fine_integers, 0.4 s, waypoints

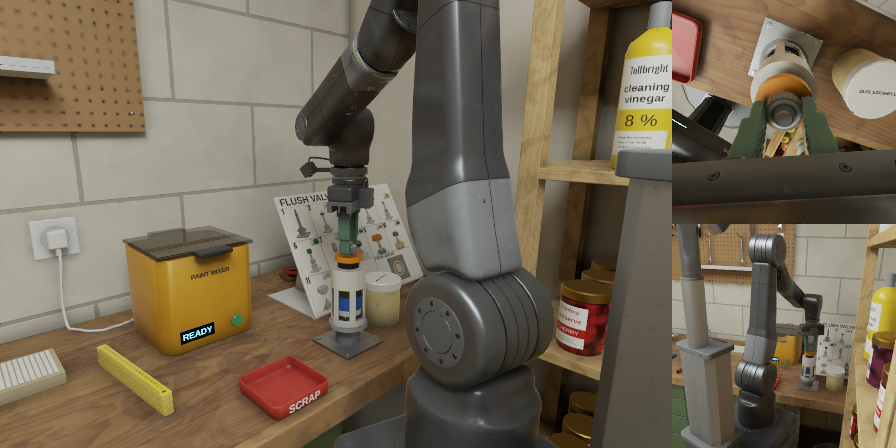R 435 -27 204, 0 0 -100, 71 -70 0, 30. Base. Camera -262 316 417, 89 -40 -21, -41 -91 0
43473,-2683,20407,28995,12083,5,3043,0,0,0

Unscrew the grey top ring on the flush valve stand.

43500,-2677,20369,19849,24349,10,2168,-9,-2,-3
